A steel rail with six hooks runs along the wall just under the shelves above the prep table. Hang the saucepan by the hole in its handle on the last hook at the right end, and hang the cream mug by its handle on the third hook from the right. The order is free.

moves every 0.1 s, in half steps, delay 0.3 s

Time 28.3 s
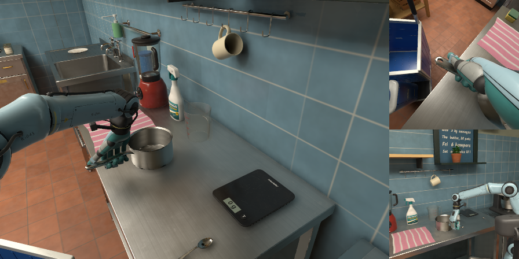C530 R424645424512589455436541565000t577614595i527574611m506564598r485560592l463573604e404557333

Rt494503499i500497497r499500499l500497498
Rt495502499i500497497m500500498r499500499l500497497
Rt495502499i500497497m500500498l501497497
Rt496502499i500498497m500499498r500500498
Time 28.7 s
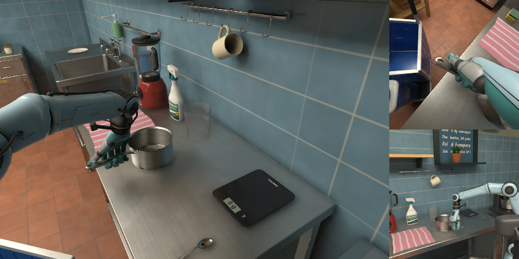C530 R424645424512589455436541565000t575615595i527573610m506561596r486559588l464570602e405558333

Rt496502499m500499498
Ri500498498m500499498r500500498l500499499
Ri500498498m500499498
Rt499500500m500499498r500500498
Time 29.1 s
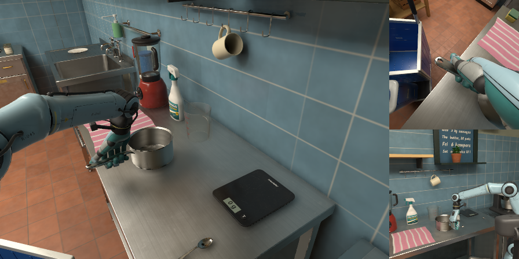C530 R424645424512589455436541565000t568618593i527570607m506560594r485559587l465566599e405558333

Rt499500500i500498498m500499498l500499499
Rm500499498r500500498
Rt499500500i500498498m500499498
Rm500499498r500500498l500499499
Ri500498498m500500498
Rm500500498r500500498
Ri500498498m500500498l500499499
Rm500500498
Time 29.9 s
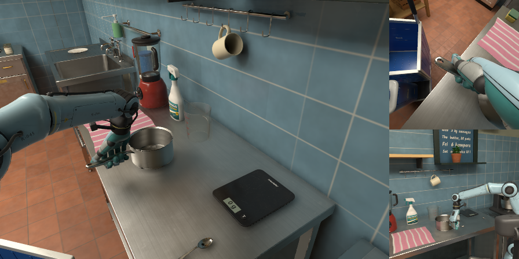C530 R424645424512589456436541565000t564619593i527567605m506557589r485559584l465565597e404557333

Ri500498498m500500498r500500498
R500494500m500500498l500499499
R500488500i499499498m500500498
R500474500i499499498m500500498r500500498
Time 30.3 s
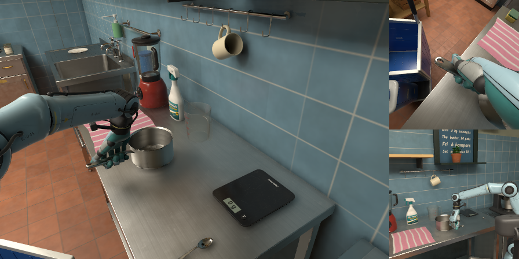C530 R424645424512589456436541565000t564619593i527565604m506557587r485559583l465564596e404557333

R500458500m500500498l500499499
R500438500t503499501i500499498m500500498
R502422498t506497502i500499498m500500498r500500498
R508402499504506497500t509496502i500499498m500500498l500499499
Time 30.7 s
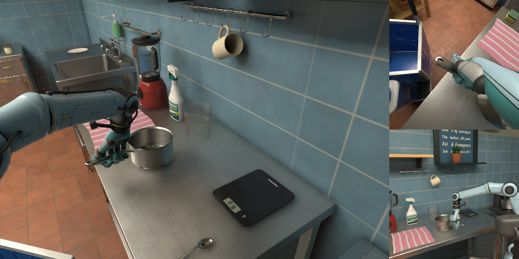C530 R424643424511589455436541565000t564619592i526563603m506557586r486558582l465564595e404557333

R514388500507512495500t510495502i500499498m500500498
R524382501513524492500i500499498m500500498
R532384498520536488500i500499498m500500498
R541392497524546483500i500499498m500500498r500500498
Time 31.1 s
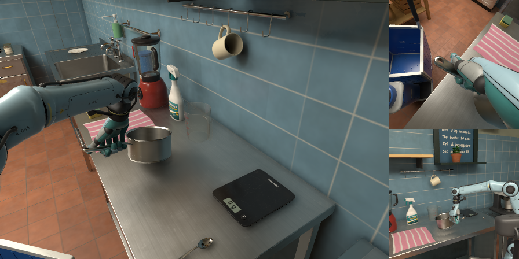C530 R425631424510589455436541565000t570618593i526562601m506555584r486558581l465563594e404556332

R549400494528554481500i500499498m500500498
R555408495531558480500i500499498m500500498
R561414495531560478500i500499498m500500498r500500498
R567418494531562478500i500499498m500500498
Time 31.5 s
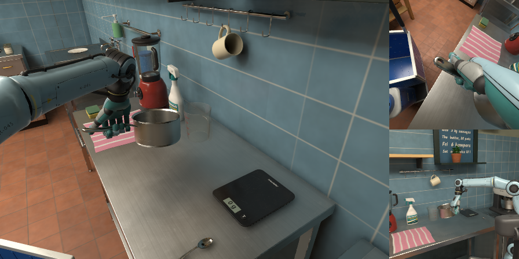C530 R430613424506591460453538580000t574616593i526560600m506554582r486557581l465563594e402554326

R571422495533562476500i500499498m500500498
R577426493533562476500i500499498m500500498r500500498
R581430494531562476500i500499498m500500498
R587434495531562476500i500499498m500500498
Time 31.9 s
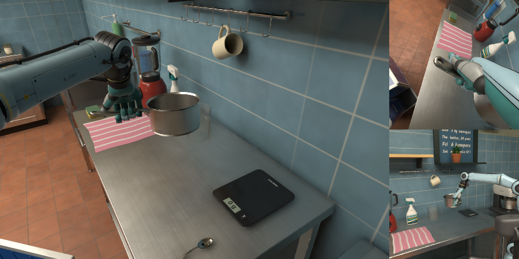C530 R440600424503596472487528595000t575616593i526558599m506553581r485557580l465563594e399553316

R589436495529562475500i500499498m500500498r500500498l500499499
R593438495529562473500i500499498m500500498
R595440496529562473500i500499498m500500498
R597444498529562473500i500499498m500500498r500500498
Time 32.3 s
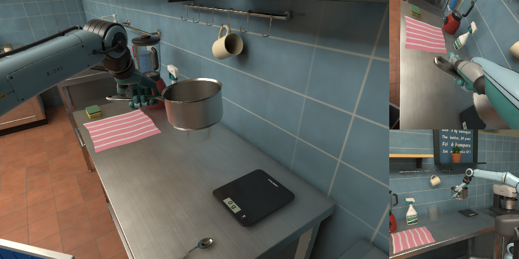C530 R453590423504599486523513596000t575615593i526557598m506552580r485556579l465562594e395553310

R599446498527562473500i500499498m500500498
R599448498525562473500i500499498m500500498
R601450500525562475500i500499498m500500498r500500498l499499499
R601454500525562475500i500499498m500500498
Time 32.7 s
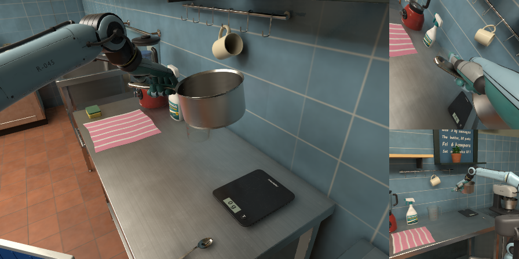C530 R469581423511599499556495583000t575615593i526555596m506551578r485555578l466562593e393553307

R600458502525562475500i500499497m500500498
R600460504523562475500m500500498r500500498
R600462506523562475500i500499497m500500498
R598462508521562474500m500500498
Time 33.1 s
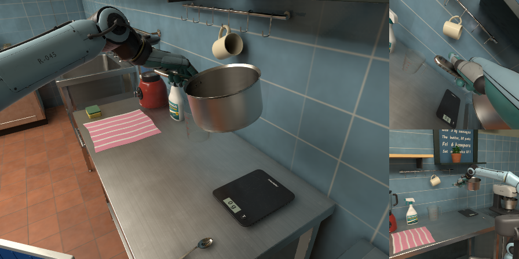C530 R486573423522597508580478556000t575616593i526553595m506550576r486553576l466561593e394553309

R596464510521564476500m500500498r500500498l500499499
R593466511521564476500i500499497m500500498
R593468513521564476500m500500498
R589470515521562478500m500501498r500501498
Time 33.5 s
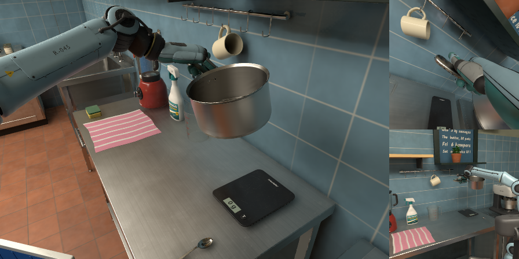C530 R503567424535593513591463521000t575616593i526551593m506549574r486552575l465561593e399554316

R587472517521562478500i500499497m500501498r500501498l500499499
R584474520519562480500
R584476524518562482500m500501498r500501498
R583476528516556484500i500499497m500501498r500500498l500499499
